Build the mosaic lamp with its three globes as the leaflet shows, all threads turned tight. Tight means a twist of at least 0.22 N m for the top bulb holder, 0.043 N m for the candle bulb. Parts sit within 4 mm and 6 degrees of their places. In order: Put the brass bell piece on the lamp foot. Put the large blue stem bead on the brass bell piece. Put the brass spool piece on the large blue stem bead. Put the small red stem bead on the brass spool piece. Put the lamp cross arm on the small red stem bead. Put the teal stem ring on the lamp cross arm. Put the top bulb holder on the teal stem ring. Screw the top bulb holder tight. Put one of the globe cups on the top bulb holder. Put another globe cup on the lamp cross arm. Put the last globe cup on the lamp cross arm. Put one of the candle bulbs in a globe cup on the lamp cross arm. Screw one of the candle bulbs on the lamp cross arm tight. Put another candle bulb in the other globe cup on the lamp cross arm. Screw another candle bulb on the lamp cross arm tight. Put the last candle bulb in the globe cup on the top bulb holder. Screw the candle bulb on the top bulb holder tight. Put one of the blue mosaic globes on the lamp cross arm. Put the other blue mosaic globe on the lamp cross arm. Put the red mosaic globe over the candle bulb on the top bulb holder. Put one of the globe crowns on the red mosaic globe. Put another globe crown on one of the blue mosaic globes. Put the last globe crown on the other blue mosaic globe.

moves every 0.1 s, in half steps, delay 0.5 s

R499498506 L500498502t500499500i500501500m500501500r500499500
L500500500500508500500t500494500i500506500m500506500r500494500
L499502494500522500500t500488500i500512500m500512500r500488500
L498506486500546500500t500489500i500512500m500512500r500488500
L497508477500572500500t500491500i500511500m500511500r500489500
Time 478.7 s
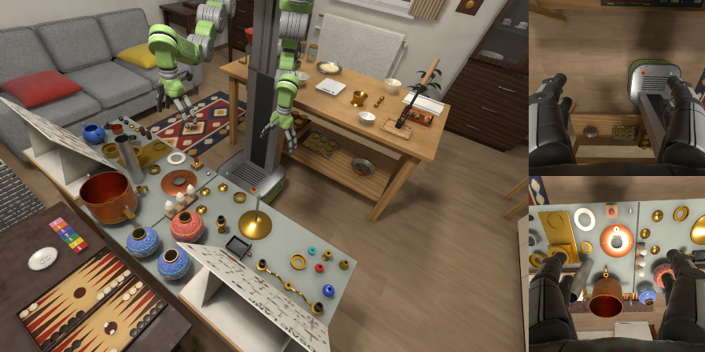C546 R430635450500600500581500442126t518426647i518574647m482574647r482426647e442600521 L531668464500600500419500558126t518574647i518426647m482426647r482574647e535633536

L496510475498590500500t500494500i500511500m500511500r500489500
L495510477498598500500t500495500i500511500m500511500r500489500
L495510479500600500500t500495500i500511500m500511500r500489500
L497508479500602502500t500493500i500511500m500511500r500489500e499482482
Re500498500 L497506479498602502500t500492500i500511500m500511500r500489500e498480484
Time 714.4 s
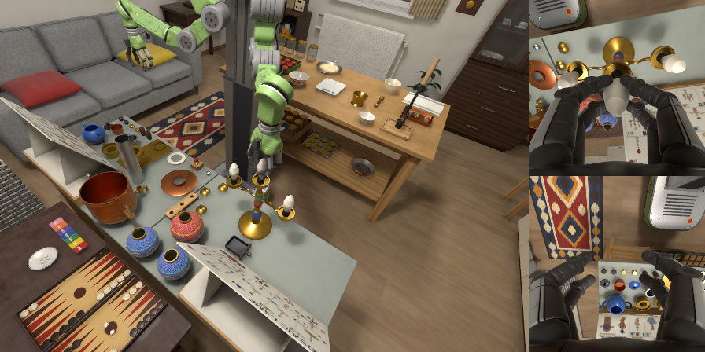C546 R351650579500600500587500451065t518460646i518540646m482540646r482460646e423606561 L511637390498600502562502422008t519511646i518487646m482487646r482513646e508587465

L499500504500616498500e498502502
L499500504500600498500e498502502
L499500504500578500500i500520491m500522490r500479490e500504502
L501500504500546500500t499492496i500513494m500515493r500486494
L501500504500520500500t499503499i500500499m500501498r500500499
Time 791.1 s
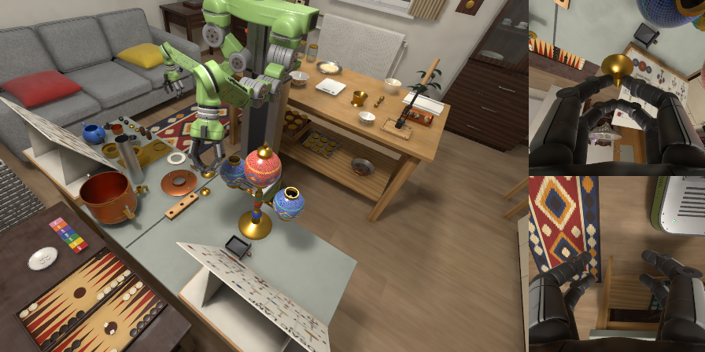C546 R375706615500600500586500449065t518460646i518540646m482540646r482460646e448661596 L470632382497591458600500493008t519512646i518488646m482495644r482506644e499616470

L612456478500478500500
L620474482500478500500
L619502488500480500500
L616522493498482500500
L604546497498482500500
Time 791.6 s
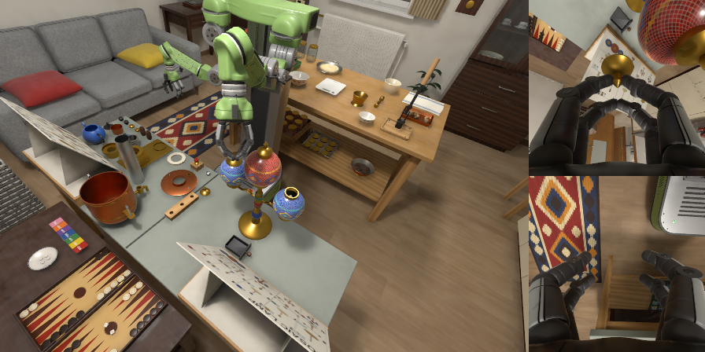C546 R375706615500600500586500449065t518460646i518540646m482540646r482460646e448661596 L493610374506591458599500515008t519512646i518488646m482495644r482506644e507593465

L587564499500484500500
L564580502500486498500
L544582503500488498500
L524572504
L510550503500496500500
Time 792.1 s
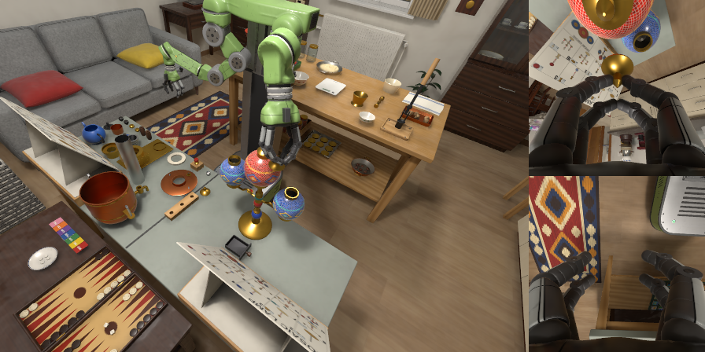C546 R376706615500600500586500449065t518460646i518540646m482540646r482460646e448662596 L523609370513591460595501532008t519512646i518488646m482495644r482506644e521590462

L501526504
hold
hold
hold
hold
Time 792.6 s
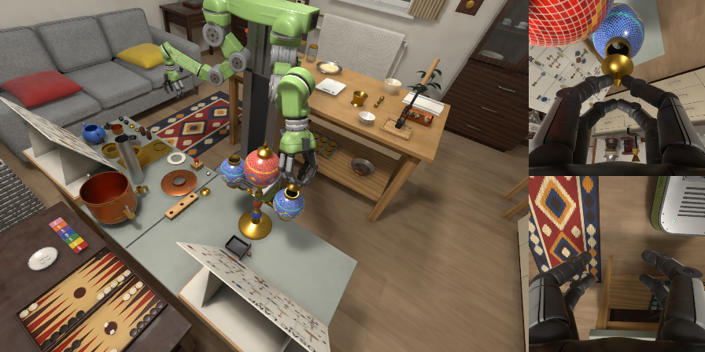C546 R376706614500600500586500449065t518460646i518540646m482540646r482460646e448662596 L537629370517591461591500542008t519512646i518488646m482495644r482506644e528608462

hold
L499496506
L497496506
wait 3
L502510502
L502520502
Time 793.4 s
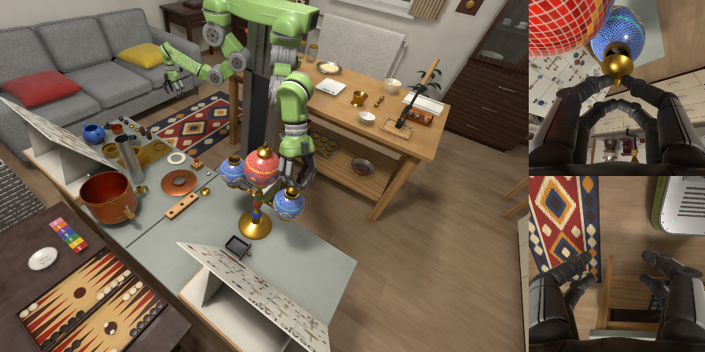C546 R376706615500600500586500449065t518460646i518540646m482540646r482460646e448662596 L537631370518591462591500542008t519512646i518488646m482495644r482506644e528611462

L501524504
L499518504
L499510504
L500502502
hold
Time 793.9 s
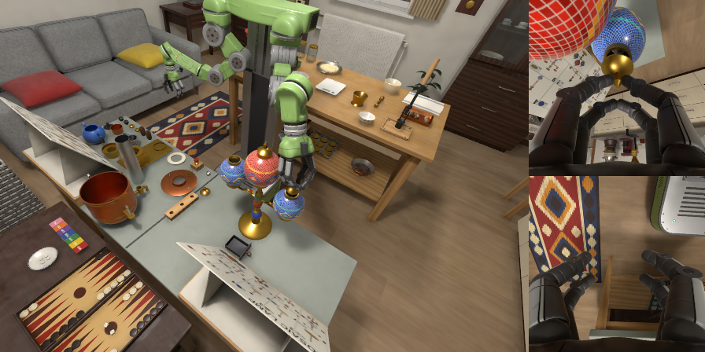C546 R376706615500600500586500449065t518460646i518540646m482540646r482460646e448662596 L536633370518591462591500542008t519512646i518488646m482495644r482506644e528612462

hold
L499498504t500489496i500515494m500510496r500490496
Lt500496499i500505499m500503499r500497499
Lt500501500i500499500m500499500r500501500
Lt500501500
L500498502t500502499i500499499m500498499r500502499
L499496504t500499499i500501499m500501499r500499499
L497482510t500502500i500498500m500498500r500502500
L492466515t500506500i500494500m500491501r500508501
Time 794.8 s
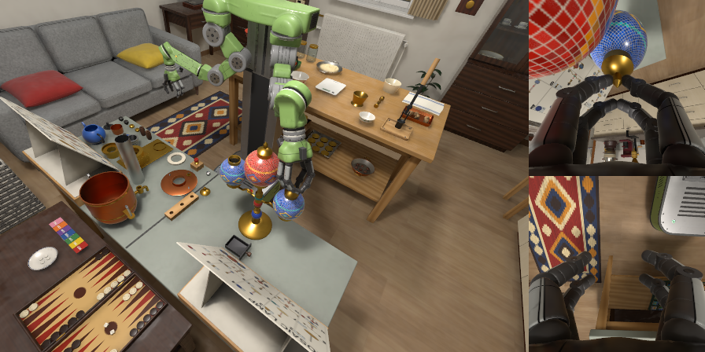C546 R376706615500600500586500449065t518460646i518540646m482540646r482460646e448662596 L536636370518591462591500542010t519513647i518487647m482494644r482507644e528615463

L478452511i500494500m500489502r500509502
L463444507t500503500m500490502r500508502
L439436499500504500500r500505502
L418432496500510500500m500497501r500503501
L399434499500518500500m500498501
L391442510500522500500r500501500
L391456526500524500500r500501500e453458519
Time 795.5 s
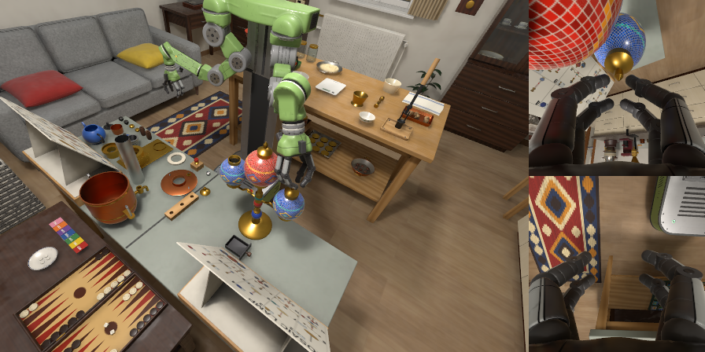C546 R376706615500600500586500449065t518460646i518540646m482540646r482460646e448662596 L534631372518591461591500542022t519519646i518482646m482487645r482514645e526612463

L392472543500526500500e455482530
L398492560500530500500
L404510573500532500500
L413528580500532502500
L422544585500534502500
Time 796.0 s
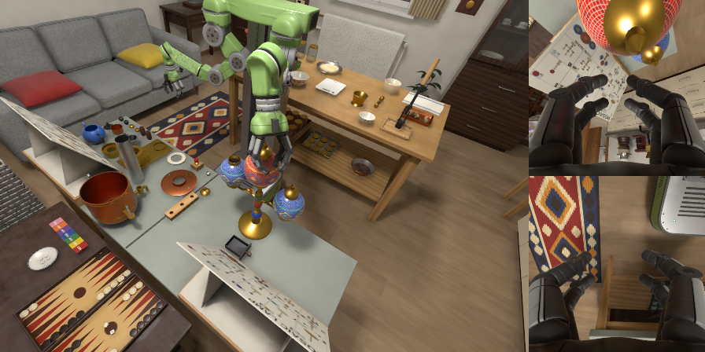C546 R375706615500600500586500449065t518460646i518540646m482540646r482460646e448662596 L512615371514591460595500532024t519520646i518480646m482481647r482519646e516597462

L434560587502536500500
L444572589502536498500
L453582584502536500500
L460590581504536501500e509578564
L466596576504534501500
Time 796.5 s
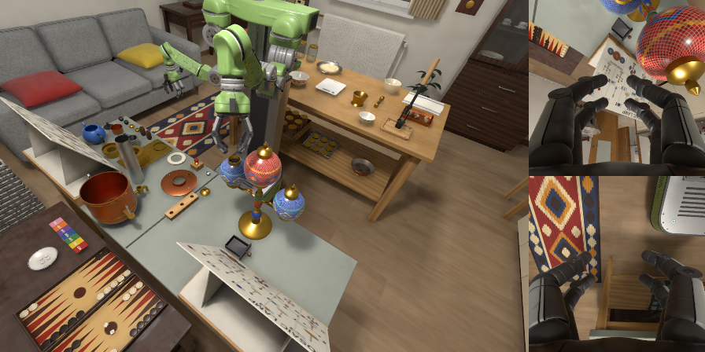C546 R375706615500600500586500449065t518460646i518540646m482540646r482460646e448662596 L484615388501590457600500503024t519520646i518480646m482480647r482520646e505606475

L473602571502534498500
L476606565502532500500
L479610562502532500500
L480612556502530500500
L480614550502526500500
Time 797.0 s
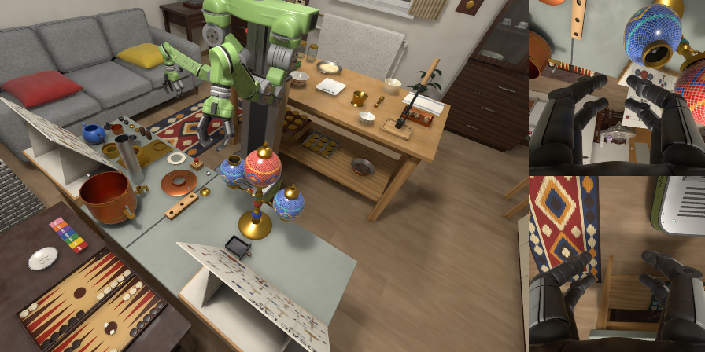C546 R375706615500600500586500449065t518460646i518540646m482540646r482460646e448662596 L470633408489590458597500474024t519520646i518480646m482480647r482520646e505624489

L480618539502524500500
L479620531502520500500
L479612517500514500500
L479600507500508500500
L482576497
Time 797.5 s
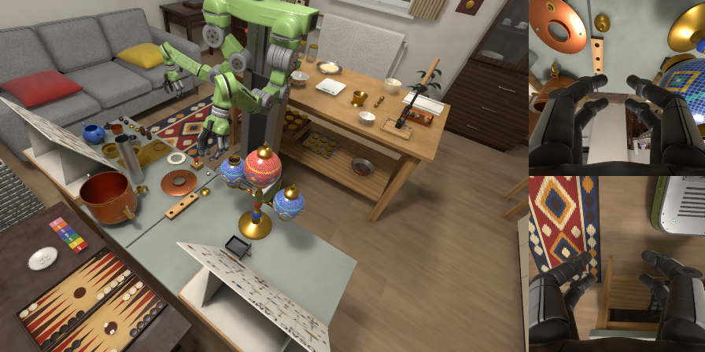C546 R375706615500600500586500449065t518460646i518540646m482540646r482460646e448662596 L463660424478590463585499447024t519520646i518480646m482480647r482520646e509646503

L489550492
L495524495
hold
hold
L502498500
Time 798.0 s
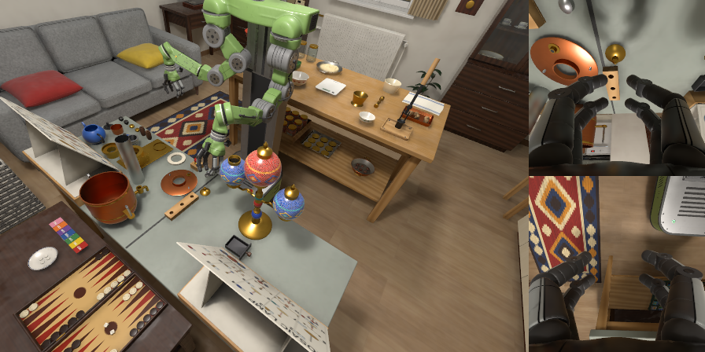C546 R375706615500600500586500449065t518460646i518540646m482540646r482460646e448662596 L457690431473591468576500435024t519520646i518480646m482480647r482520646e512662511

hold
hold
L502500500
L504500499
hold
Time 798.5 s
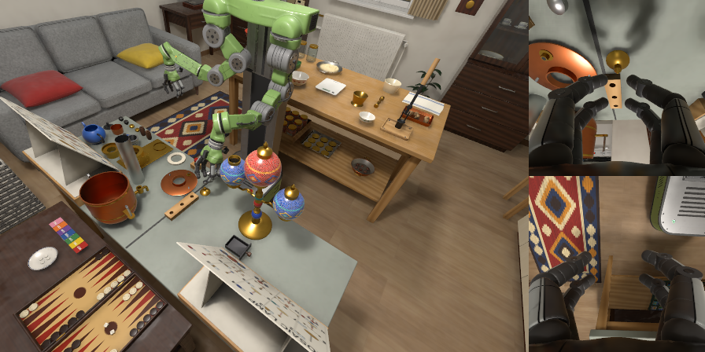C546 R375706615500600500586500449065t518460646i518540646m482540646r482460646e448662596 L455697430473591468576500435024t519520646i518480646m482480647r482520646e512664512

L502498500
hold
hold
L495514495
L489532490e497502495
L486542488
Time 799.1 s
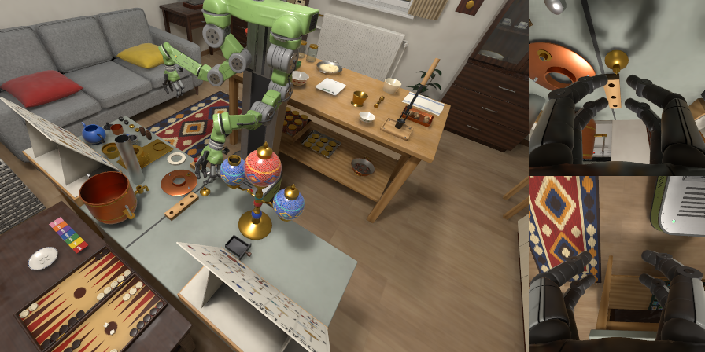C546 R375706615500600500586500449065t518460646i518540646m482540646r482460646e448662596 L455697429473591468576500435024t519520646i518480646m482480647r482520646e512664511

L488542486
L490538488
L493528491t500498500i500502500m500503500r500498500
L497516495t500496500i500504500m500505500r500496500
Lt500496500m500505500r500496500
Lt500496500i500504500m500505500r500496500
Lt500496500i500504500m500505500r500496500
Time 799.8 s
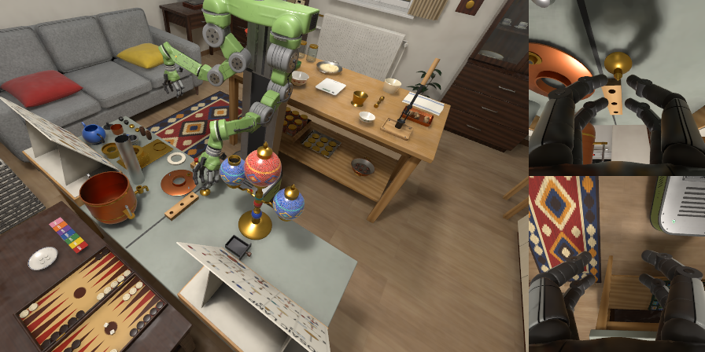C546 R375706615500600500586500449065t518460646i518540646m482540646r482460646e448662596 L452706426473591468576500435024t519520646i518480646m482480647r482520646e510665509

Lt500496500i500504500m500505500r500496500
Lt500496500i500504500r500495500
Lt500498499i500503499m500503499r500498499
Lt500494497i500510496m500509496r500491496
Lt500489495i500517492m500516492r500485493
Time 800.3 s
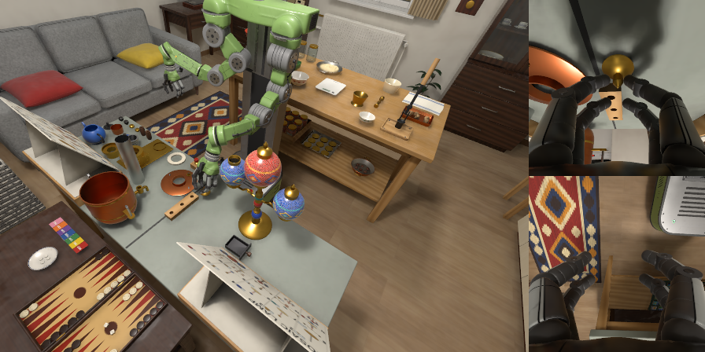C546 R375706615500600500586500449065t518460646i518540646m482540646r482460646e448662596 L451709425473591468576500435016t519515646i518484646m482485647r482516646e510666509

L500500500t500487494i500519491m500516491r500485492
Lt500487494i500519491m500514493r500487494
Li500519492
hold
hold
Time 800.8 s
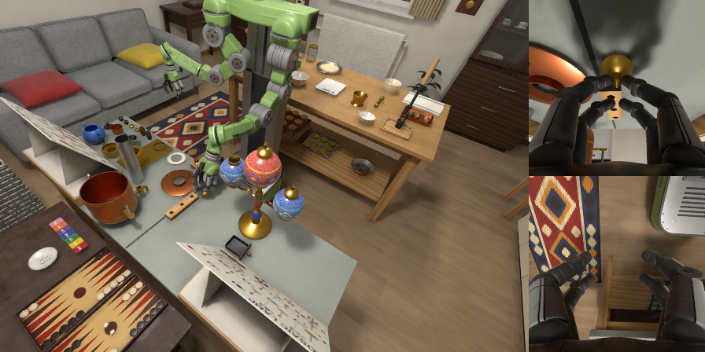C546 R375706615500600500586500449065t518460646i518540646m482540646r482460646e448662596 L451709425473591468576500435010t519513646i518486646m482492646r482510645e510666509

L502496502
L504484503
L506468501
L510448501
L514428502500498502500
L520404499500494500500
L523386493500492500500
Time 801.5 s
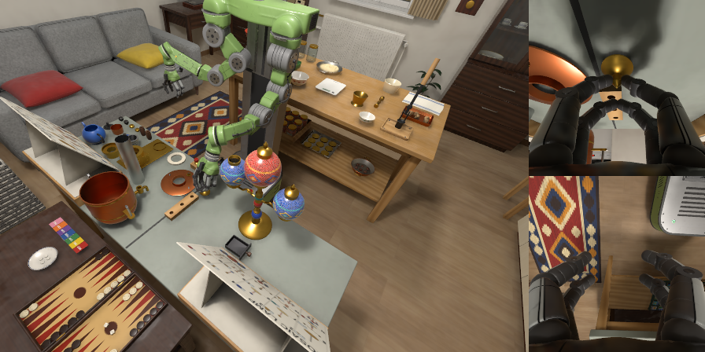C546 R375706615500600500586500449065t518460646i518540646m482540646r482460646e448662596 L451709425473591468576500435008t519512646i518488646m482496644r482507644e510666509

L524376489500488500500
L524376487502486500500
L525376483502486498500
L525376482500486498500
L528376478500486498500
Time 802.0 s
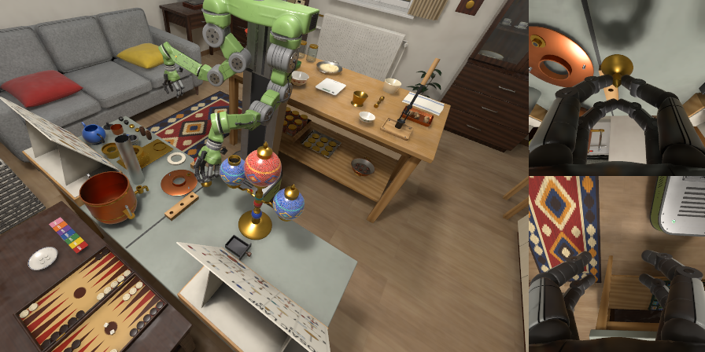C546 R375706615500600500586500449065t518460646i518540646m482540646r482460646e448662596 L455691425473590467578500437008t519512646i518488646m482496644r482507644e510662508

L532378476500484500500
L539384471500486500500
L545394468500486500500
L554412464500488500500
L559434460500490500500
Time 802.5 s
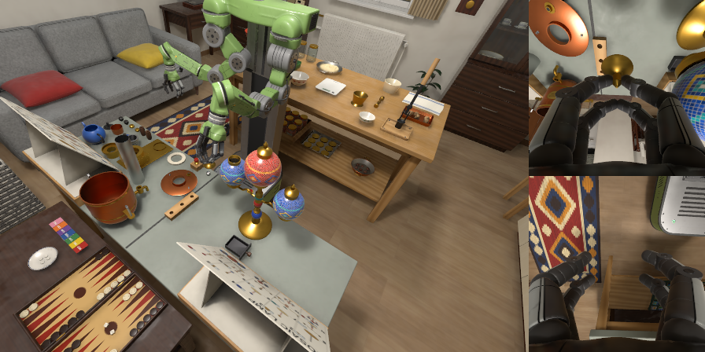C546 R375706615500600500586500449065t518460646i518540646m482540646r482460646e448662596 L461660421477590464584500447008t519512646i518488646m482496644r482507644e508647501

Re500502500 L565460457500492500500e526456476
L569482458500494500500
L560498466498496500500
L542506476498496500500
L522504489
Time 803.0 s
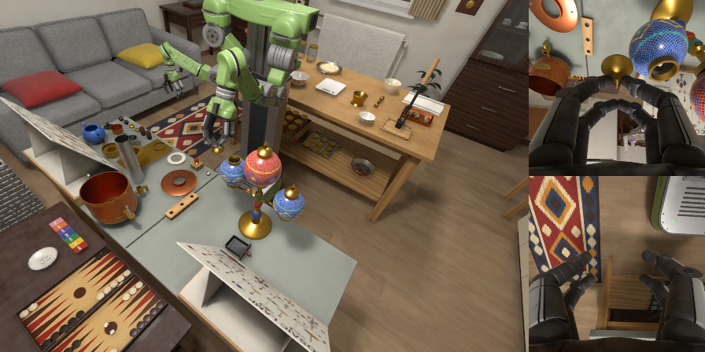C546 R375706615500600500586500449065t518460646i518540646m482540646r482460646e448662596 L472633412482591462590500457008t519512646i518488646m482496644r482507644e508627491

hold
hold
hold
hold
hold
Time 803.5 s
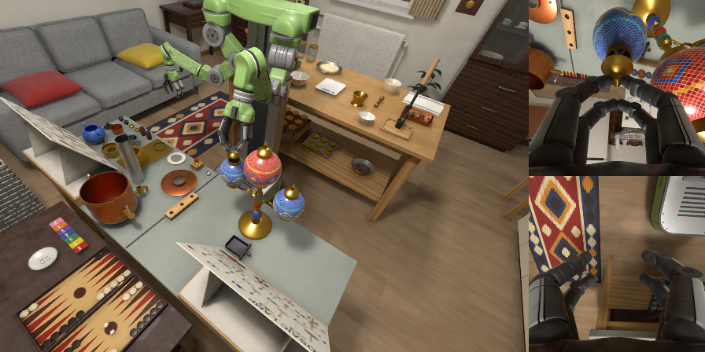C546 R376706615500600500586500449065t518460646i518540646m482540646r482460646e448662596 L486631403483591461592500461008t519512646i518488646m482496644r482507644e514621486

L501498504
hold
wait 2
L500510500502500500500
L500520500
L500524500
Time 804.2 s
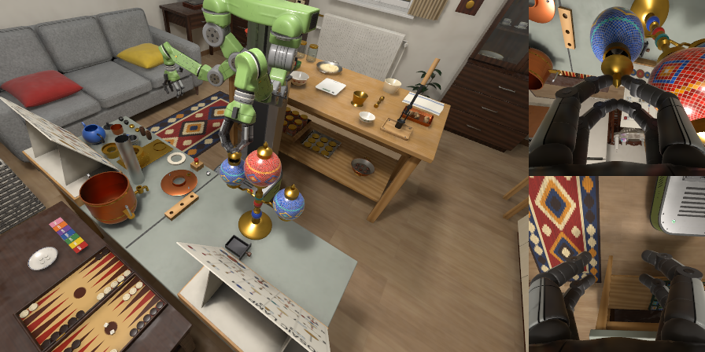C546 R375706615500600500586500449065t518460646i518540646m482540646r482460646e448662596 L487631403484590461592500461008t519512646i518488646m482496644r482507644e514622486

L502520500
L502512502
hold
L500498502
hold
Lt500490496i500514494m500510495r500490496
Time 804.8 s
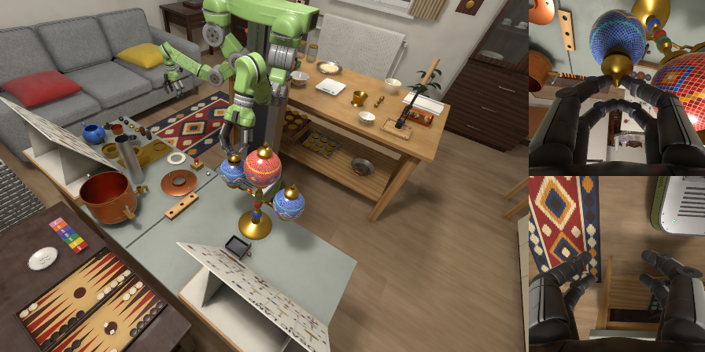C546 R375706615500600500586500449065t518460646i518540646m482540646r482460646e448662596 L486635403484591461592500461008t519512646i518488646m482496644r482507644e514625486

L502498502t500497499i500505499m500504499r500497499
Lt500501500i500499500m500499500r500501500
Lt500501500i500499500m500499500r500501500
L502498502t500502500i500498500m500498500r500502500
Lt500502500i500498500m500498500r500502500
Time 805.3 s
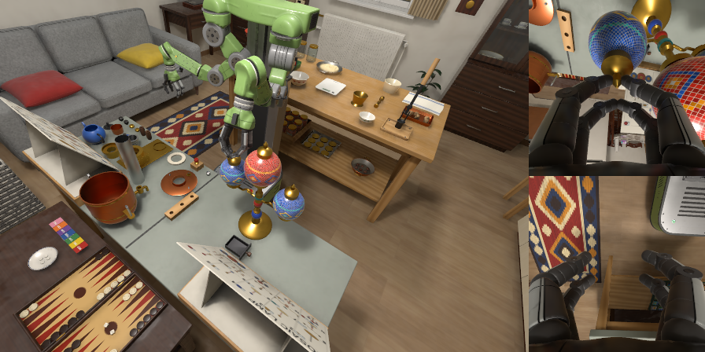C546 R375706615500600500586500449065t518460646i518540646m482540646r482460646e448662596 L486636403483591461592500461008t519512646i518488646m482496644r482507644e514625486

L502494502t500505499i500496499m500493500r500506500
L505482509t500504500i500496500m500490501r500507501
L508466515i500497500r500507501
L515448518m500494502r500505502
L528434518m500496501
L545426509r500502501
L563428497
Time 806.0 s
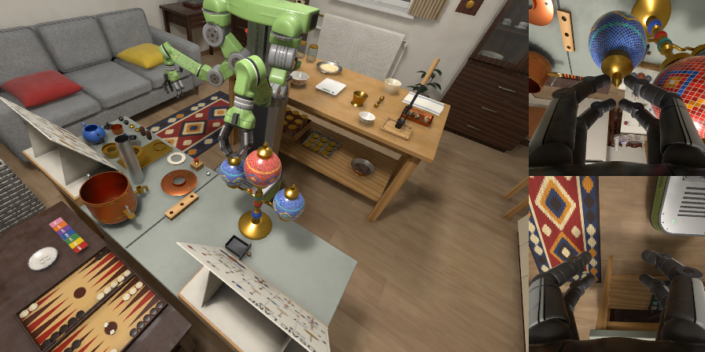C546 R375706615500600500586500449065t518460646i518540646m482540646r482460646e448662596 L486635403483591461592500461018t519517646i518483646m482490645r482512644e514625486

L577440487
L584458482t500503500i500497500m500497500r500504500
L586476483t500509500i500491500m500491500r500509500
L585492484t500514500i500486500m500486500r500514500
L595510488t500516500i500483500m500483500r500517500
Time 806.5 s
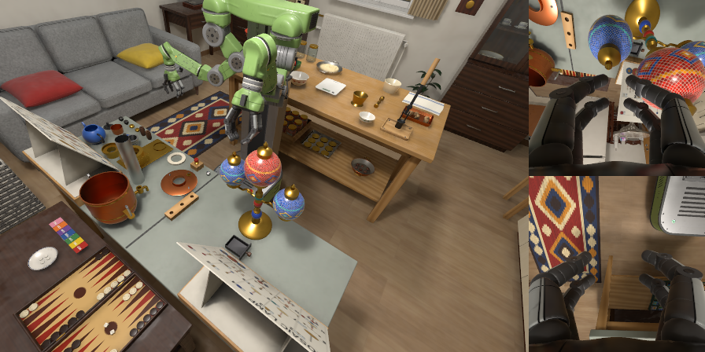C546 R375706615500600500586500449065t518460646i518540646m482540646r482460646e448662596 L494620406483591461592500461022t519519646i518481646m482482646r482518647e517616487

L602524491t500517500i500482500m500482500r500518500
L608542496t500517500i500482500m500481500r500519500
L607554504t500518500i500481500m500481500r500519500
L603564511t500512500i500487500m500487500
L599572517
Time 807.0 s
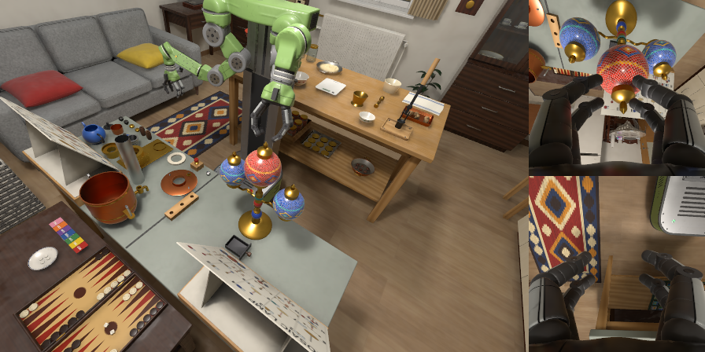C546 R375706615500600500586500449065t518460646i518540646m482540646r482460646e448662596 L515613402483591462592501461043t519530646i518471646m482471647r482529647e527607484

L593578524
L586582531
Re500498500 L579586538e530570531
L574588547
L558588559
